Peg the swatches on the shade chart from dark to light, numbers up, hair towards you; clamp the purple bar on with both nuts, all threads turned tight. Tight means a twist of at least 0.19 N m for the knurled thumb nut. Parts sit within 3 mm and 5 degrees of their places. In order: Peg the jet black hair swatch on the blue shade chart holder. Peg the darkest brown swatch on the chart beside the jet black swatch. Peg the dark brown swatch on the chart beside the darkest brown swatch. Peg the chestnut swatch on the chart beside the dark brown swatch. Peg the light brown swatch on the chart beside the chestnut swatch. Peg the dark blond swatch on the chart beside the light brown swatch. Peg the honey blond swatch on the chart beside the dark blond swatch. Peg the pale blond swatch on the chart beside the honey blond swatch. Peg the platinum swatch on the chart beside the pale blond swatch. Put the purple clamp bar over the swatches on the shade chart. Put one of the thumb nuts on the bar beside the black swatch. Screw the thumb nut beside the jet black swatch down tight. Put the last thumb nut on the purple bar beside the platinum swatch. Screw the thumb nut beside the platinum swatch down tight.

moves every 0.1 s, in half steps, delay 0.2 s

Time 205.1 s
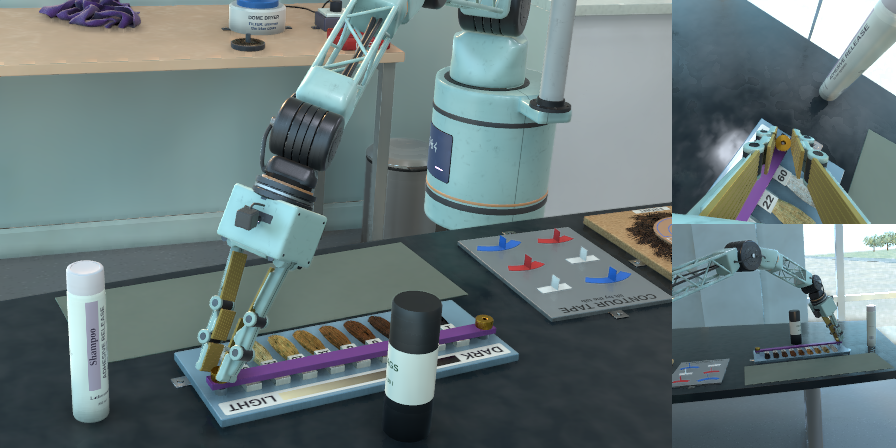C523 R466694581467588467425498567026e534580713

R499500502497512497506
R499498502497494497500
R500498500499478497500
R500496500498466499500
R501498498499456497500
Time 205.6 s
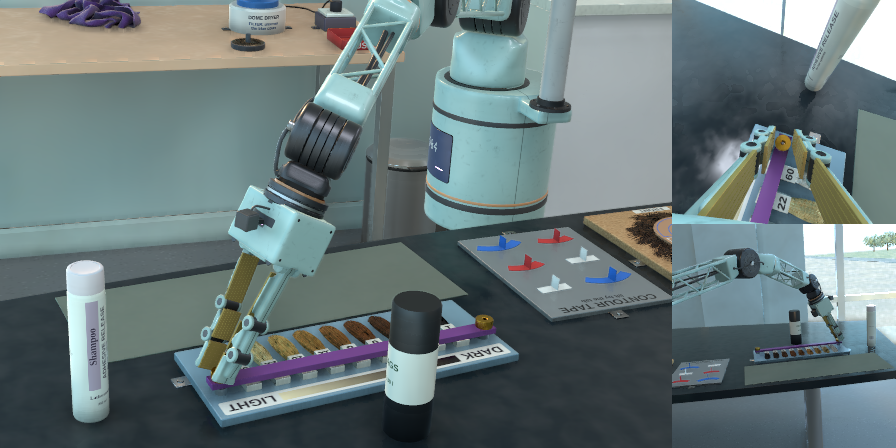C523 R466694582462588472439499579033e537584711

R500500500499450497500
R500500500499450497500
R500500500499452497500
R501498498499452496500
R501500498499452496500
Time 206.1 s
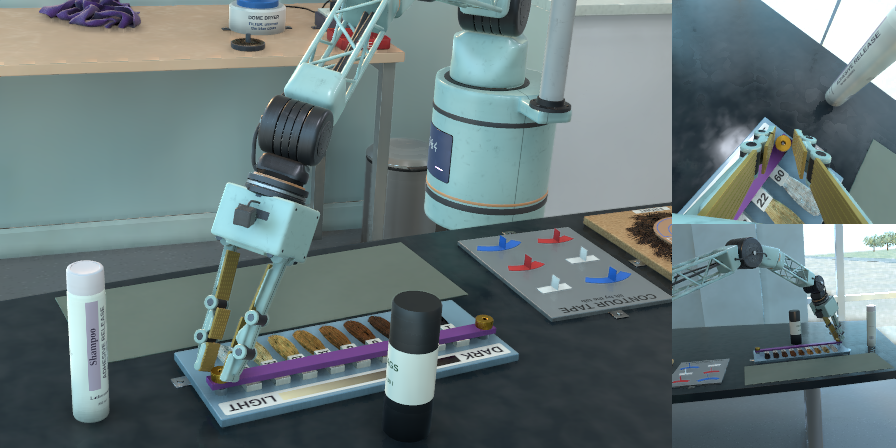C523 R466694582475588460414499551033e530575716

R500502500499450497500
R503502499499450497500
R502502501499456497500
R503502499499462497489
R501500498499474497500
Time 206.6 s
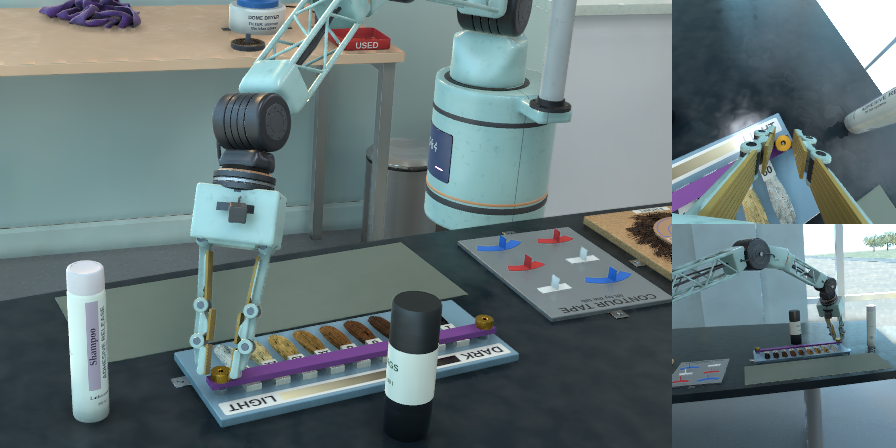C523 R466694582495588454400499509033e521578720

hold
R502502501499510497500
R503502499500528500500
R503502499500540500494
R501502498501546498500
